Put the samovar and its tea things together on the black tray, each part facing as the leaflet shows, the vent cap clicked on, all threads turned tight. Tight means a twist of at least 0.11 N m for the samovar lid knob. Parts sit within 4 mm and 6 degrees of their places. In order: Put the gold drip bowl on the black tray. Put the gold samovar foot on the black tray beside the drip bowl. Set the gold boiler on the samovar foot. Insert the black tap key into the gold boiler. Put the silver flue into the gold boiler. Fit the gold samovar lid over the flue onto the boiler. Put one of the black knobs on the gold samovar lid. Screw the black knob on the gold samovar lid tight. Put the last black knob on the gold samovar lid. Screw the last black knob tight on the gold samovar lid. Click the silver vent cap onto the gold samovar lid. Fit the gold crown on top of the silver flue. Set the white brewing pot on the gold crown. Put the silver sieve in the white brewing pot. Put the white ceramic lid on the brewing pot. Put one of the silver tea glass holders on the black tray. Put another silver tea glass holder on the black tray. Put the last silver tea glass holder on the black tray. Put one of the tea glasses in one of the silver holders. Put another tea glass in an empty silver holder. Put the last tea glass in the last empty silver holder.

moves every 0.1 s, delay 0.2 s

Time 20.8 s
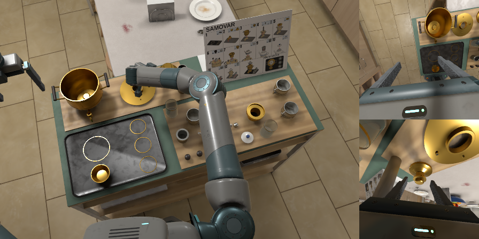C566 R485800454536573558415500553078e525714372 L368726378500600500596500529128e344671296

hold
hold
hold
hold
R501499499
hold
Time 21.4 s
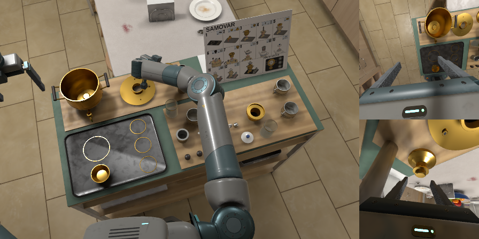C566 R488799461538571560415500553078e524716372 L368726378500600500596500529128e344671296

R501502500
R501508501500501500500
R501516501
R501524501
R501527500
R501526500
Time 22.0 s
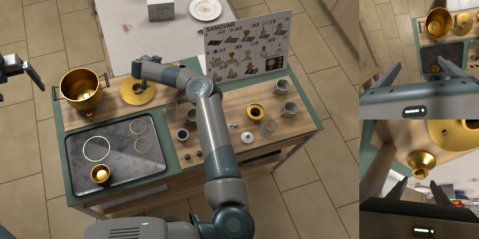C566 R488804462538571560416500554078e522719372 L368726378500600500596500529128e344671296

R501518499
R501510499
hold
hold
R501500498500500500460
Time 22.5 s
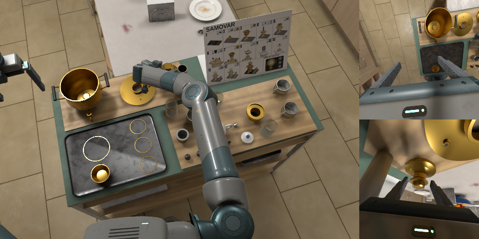C566 R488811462538571560416500554078e520725371 L368726378500600500596500529128e344671296

R501499498500500500460
R501499498500500500460
R501499499500500500490
R500493499500499500490
R500483498500498500490
R493473491500496500500
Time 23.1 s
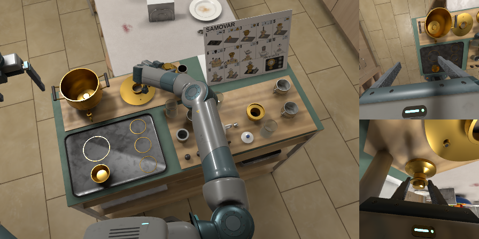C566 R488811462538571560416500554059e520725370 L368726378500600500596500529128e344671296

R483464478500493500500
R471465463500490500500
R463471452500489500500
R458480446500489500500
R456487443500490500500
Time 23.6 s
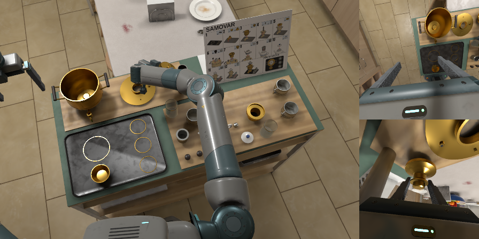C566 R482801455533571563411500546059e526714372 L368726378500600500596500529128e344671296

R455491443500490500500
R454494442500490500500
R454495442500490500500
R454496442500490500500
R455497442500491500500
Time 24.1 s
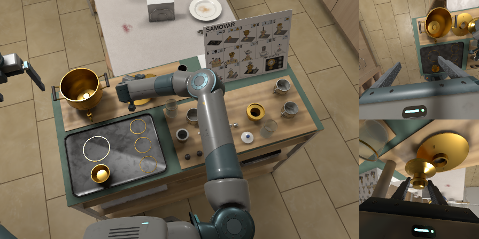C566 R464797433523571567406500533059e522709372 L367726378500600500596500529128e344671296

R455497442500491500500
R455497442500491500500
R455497442500490500500
R455497442500490500500
R455498442500490500500
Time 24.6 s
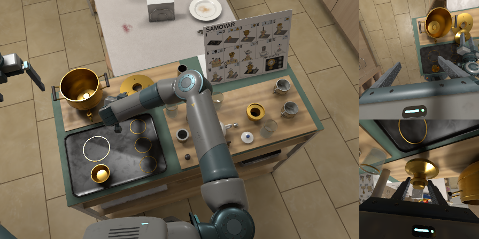C566 R448797413515571569402500522059e513708370 L367726378500600500596500529128e344671296

R455498442500490500500
R455499442500490500500
R456500443500490500500
R456502443500490500500
R456507443500489500500
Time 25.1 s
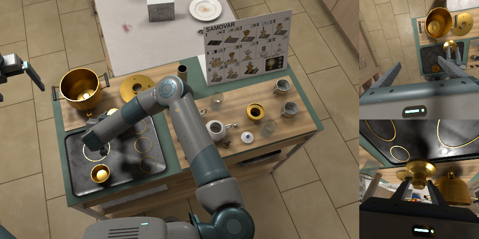C566 R427797387505571570400500506059e494710364 L367726378500600500596500529128e345671296

R457513444500488501500
R464519452501489501500
R475524466501491501500
R486522480500493500500
hold
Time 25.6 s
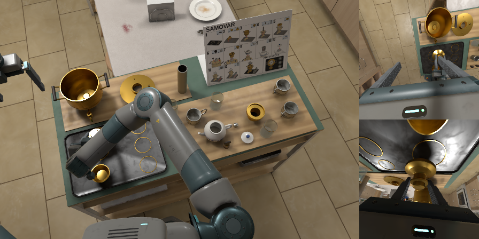C566 R410802366494571571400500491059e478715356 L367726378500600500596500529128e345671297

hold
hold
hold
hold
R501502498
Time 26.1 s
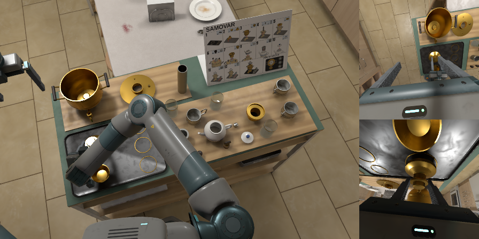C566 R408807363491571570401500486059e477718355 L368726378500600500596500529128e345671297

R501507498
R501510498
R502511498
R501510499
R501509499
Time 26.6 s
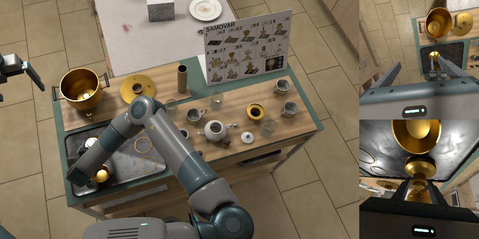C566 R407810363491571570401500487059e477720354 L367726378500600500596500529128e345671297

R501505499
R502503498500500500500
hold
hold
hold
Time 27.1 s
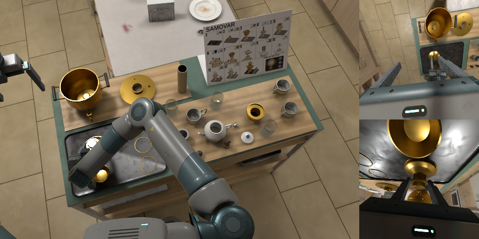C566 R408812363490570570401499487059e477722354 L368726378500600500596500529128e345671297

hold
R501497497
R501491497
R501485497
R501481498
R502484499
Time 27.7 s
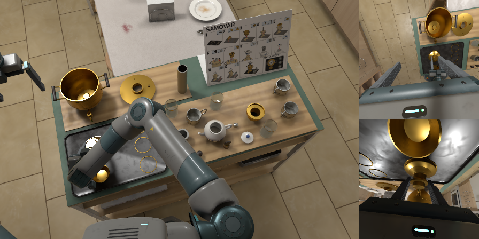C566 R407811363491571570401500487059e476720354 L367727378500600500596500529128e345671297

hold
hold
hold
hold
hold
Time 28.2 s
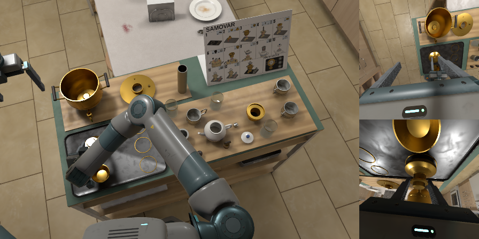C566 R408807363491571570401500487059e477718355 L367726378500600500596500529128e345671297

R501502500502500500500
R501506501503500501500
R501509501504500501500
R501509501
R501509501
R501508500
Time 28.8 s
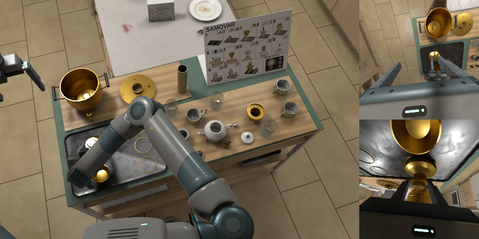C566 R407809363490569572401500487059e476720354 L367726378500600500596500529128e345671297

R501506499
hold
hold
hold
R502501499500500500513
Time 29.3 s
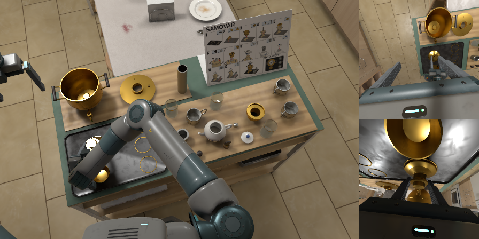C566 R407812364490568573401500487059e475722353 L367726378500600500596500529128e345671297

hold
hold
hold
R501497499 L502500500500500500460
R501488499 L501506507501500500460
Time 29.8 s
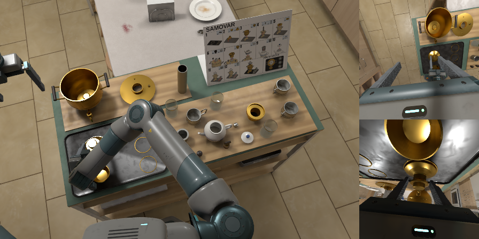C566 R407813363490568572401500487072e475723353 L367726378500600500596500529128e345671297

R501478500 L500515516502500501460
R501466500 L498527529503500501460
R501458501499500500500 L497538540504500501460
R502450508497499500500 L496545546505500502474
R504446516495497499500 L496549548505500502500
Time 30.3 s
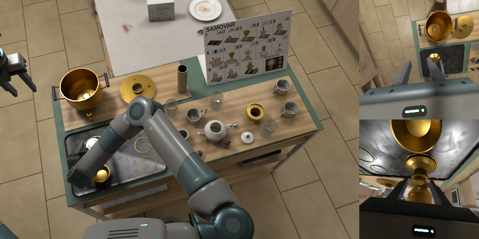C566 R407804363490568572401500487072e476716355 L367733386500600502596500529044e347675302

R507450531493496499500 L496552546506500502500
R509457543492496499460 L497554544506500502500
R511466554492496499460 L497557541506500502500
R511473559492496499467 L497559538506500502500
R512479562492496499500 L497562531507499502500
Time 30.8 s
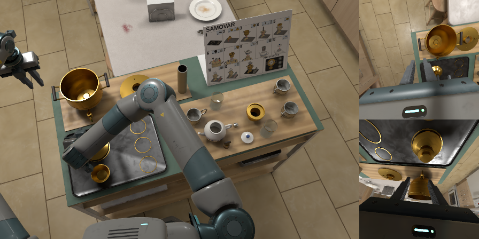C566 R409786376488575565402500482032e489701362 L365755404498600508596500529028e356688314

R512483563493496499500 L497562525507500503500e514536516
R512486564493496499500 L499554515506500502500
R513488565494496499500 L500543508
R513490565494496499500 L501526503503500501500
R513492565494497499500
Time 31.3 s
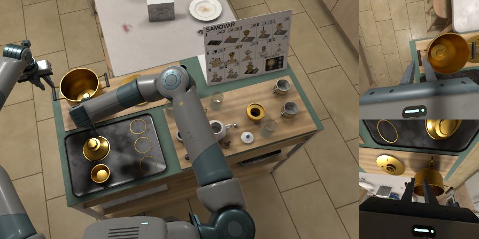C566 R414780402487582556403500477028e503696367 L363778414495599515596500529028e360701319

R513494565493497498500
R513497563493497498500 L501500498
R511503551494496499500
R508508536495497499500
R506509520
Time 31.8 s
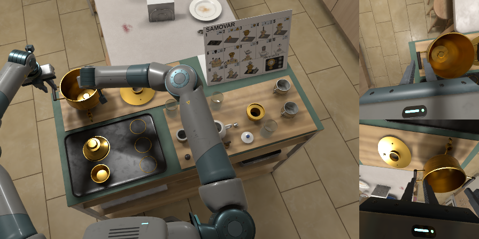C566 R418778428487587547404500473028e506699369 L364782415495598517596500529028e359703319

R503505509499499500500
hold
hold
hold
hold
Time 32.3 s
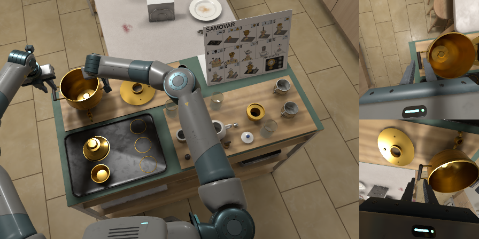C566 R419780433486589544404500471028e505702368 L363782415495598517596500529028e359703318

hold
hold
L502498498
hold
L502497498
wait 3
R501506499 L501506500
R501514500 L501514501
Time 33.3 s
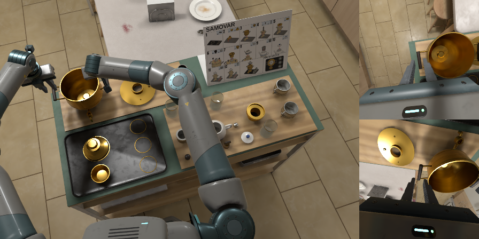C566 R419780433486588545404500471028e505702369 L364781414495599517596500529028e359702318

R501523500 L501524501
R501528500501500500500 L501528501
R501527499 L501527500
R502524499 L502524499
R502515499 L501515498
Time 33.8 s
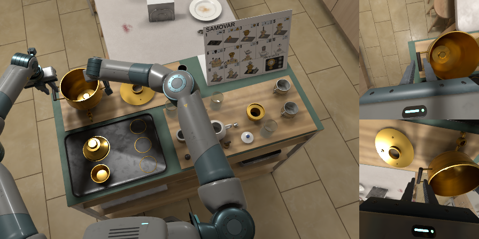C566 R419788433486588545404500471028e504708368 L363789415495599516596500529028e361708320

R501507499
hold
R501500498500500500472 L501499499500500500472
L502499499
hold
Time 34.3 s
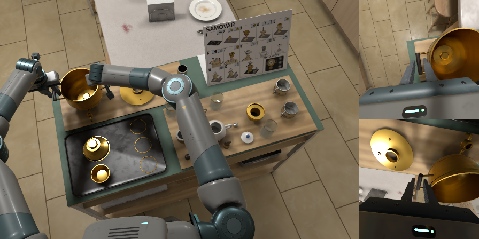C566 R419793433486588545404500471028e504710368 L363794415495599516596500529028e361710320

hold
R501498499 L502498499
R501492499 L502492499
R501486499 L502485499
R501478499 L502478499
R501471497 L502470497
R504463488 L505463488
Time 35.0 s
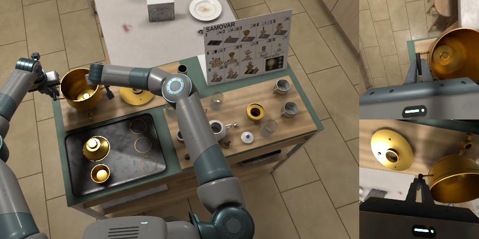C566 R419792434487588545404500471014e504709368 L363793416495599516596500529014e361709320

R506459479 L507458479
R509460466 L510460467501500500500
R511466456500499500500 L513465456
R514473449 L515473448
R515479445 L516479444e468479467
